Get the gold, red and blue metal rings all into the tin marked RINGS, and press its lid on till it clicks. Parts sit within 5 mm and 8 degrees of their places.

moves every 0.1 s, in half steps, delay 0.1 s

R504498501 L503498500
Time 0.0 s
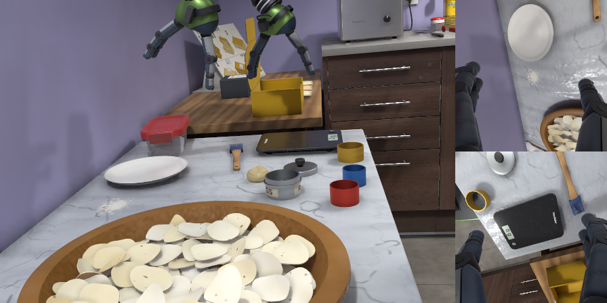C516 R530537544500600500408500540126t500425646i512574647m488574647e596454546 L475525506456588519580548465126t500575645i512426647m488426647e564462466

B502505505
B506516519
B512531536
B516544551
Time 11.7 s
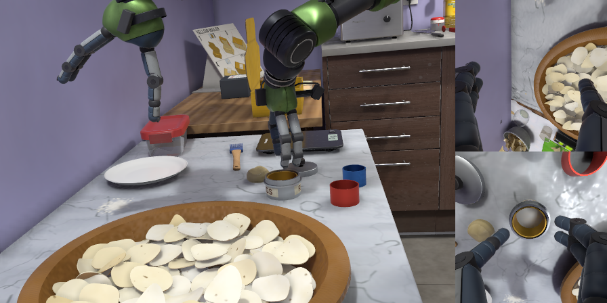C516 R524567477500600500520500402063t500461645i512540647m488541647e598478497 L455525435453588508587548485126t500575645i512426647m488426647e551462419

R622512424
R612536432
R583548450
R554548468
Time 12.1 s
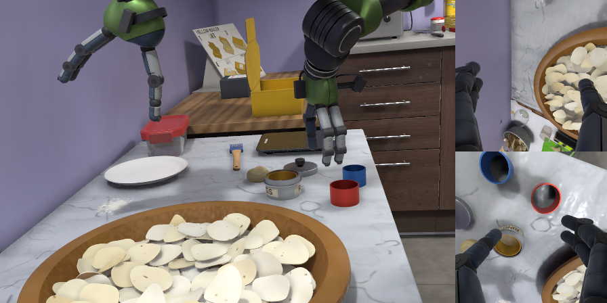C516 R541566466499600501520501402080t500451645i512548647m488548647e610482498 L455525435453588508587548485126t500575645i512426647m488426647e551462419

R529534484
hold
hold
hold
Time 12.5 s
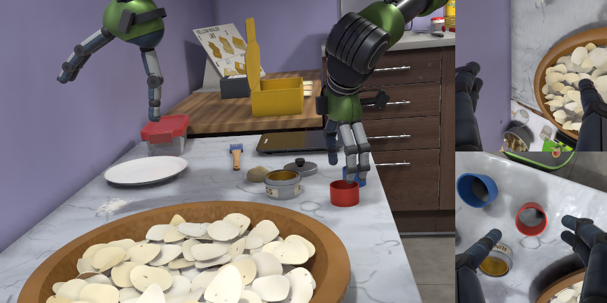C516 R548573462500600501520501402080t500451645i512548647m488548647e611482497 L455525435453588508587548485126t500575645i512426647m488426647e551462419

hold
hold
R500512503t500510501i500492500m500492500
R498524503t500513501i500488500m500488500
R498536503t500512500i500488500m500488500
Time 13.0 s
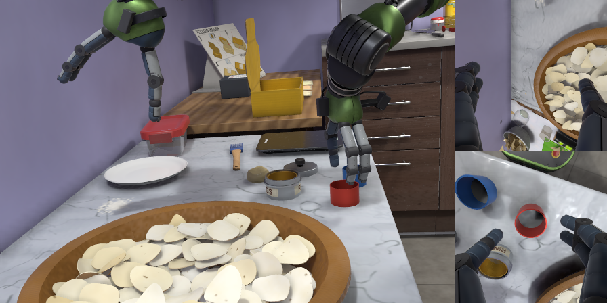C516 R548574462500600500520500402072t500455646i512545647m488545647e611482497 L455525435453588508587548485126t500575645i512426647m488426647e551462419

R499540502t500512500i500488500m500488500
R499534502t500502500i500499500m500499500
R502524501t500505499i500496499m500496499
R502512501t500504500i500495500m500495500
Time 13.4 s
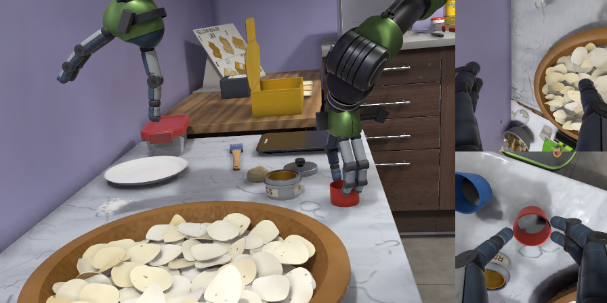C516 R548580462500600500520500402051t500466646i512534647m488535647e608480494 L455525435453588508587548485126t500575645i512426647m488426647e551462419

Ri500495500m500495500
Rt500501500i500500501m500500501
Rt500504499i500498500m500498500
Rt500508498i500495499m500495499
Rt500510497i500492498m500492498
Rt500509498
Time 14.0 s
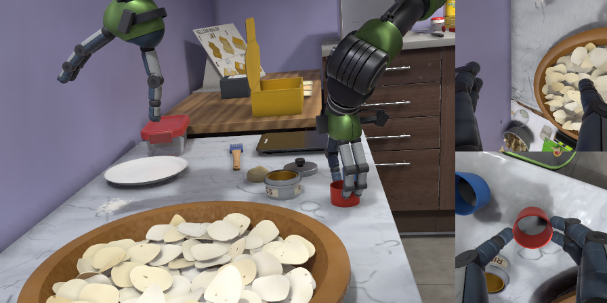C516 R548581462500600500520500402046t500469645i512532647m488532647e607480493 L455525435453588508587548485126t500575645i512426647m488426647e551462419

Rt500510498i500491498m500491498
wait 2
R502478501i500492499m500492499
R499452502
R492414507
R478388516
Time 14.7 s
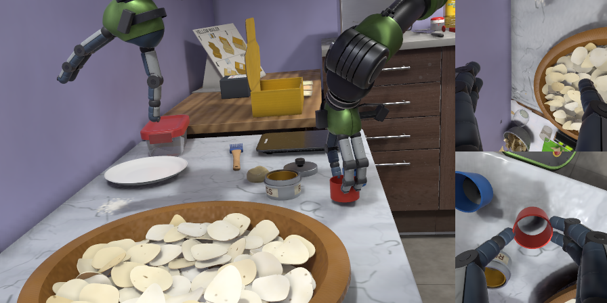C516 R548577462500600500520500402046t500469645i512532647m488532647e608481494 L455525435453588508587548485126t500575645i512426647m488426647e551462419

R444388538
R410408560
R385446573
R381482575
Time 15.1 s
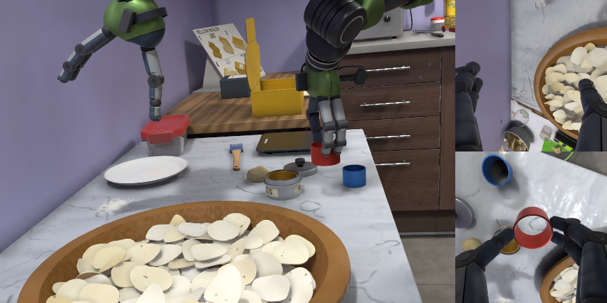C516 R538561468500600500520500402046t500470645i512532647m488532647e610482499 L455525435453588508587548485126t500575645i512426647m488426647e551462419

R405512563
R432524547
R465520526
hold
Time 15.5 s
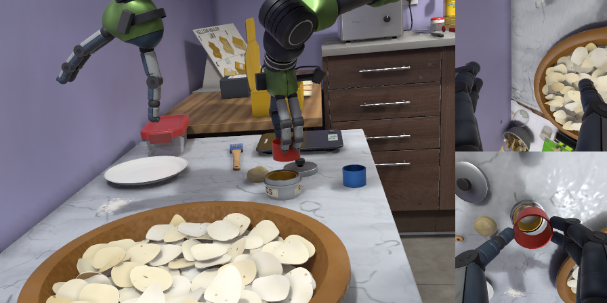C516 R522562477500600500520500402046t500469645i512532647m488532647e600479498 L454525435453588508587548485126t500575645i512426647m488426647e551462419

hold
hold
hold
hold
